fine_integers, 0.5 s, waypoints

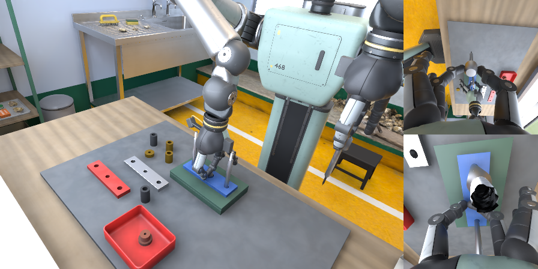R 527 -52 64, 1 -2 -100, -99 12 -1, 0, tips 0 -14 144, 23 91 138, 0 0 143, -23 91 138. L 518 214 296, 1 -1 -100, 99 -13 1, 20, tips 0 20 144, 23 -78 145, 0 -18 146, -23 -78 145. Base. Camera 998 221 532, -71 -46 -54, -59 81 8
52704,-5179,6442,20787,-23496,269,0,0,-1432,14419,2303,9099,13823,0,46,14343,-2303,9082,13806,51782,21375,29567,23525,20644,51,2025,0,2034,14445,2303,-7794,14476,0,-1761,14639,-2303,-7796,14474,0,0,0

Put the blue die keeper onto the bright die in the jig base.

52704,-5179,10442,20833,-23499,100,4214,0,-3156,14537,2303,10156,12995,0,3031,14702,-2303,10300,12879,51825,21334,29566,23594,20571,111,528,0,844,14054,2303,-7882,14461,0,117,13870,-2303,-7883,14459,-2,-13,-8
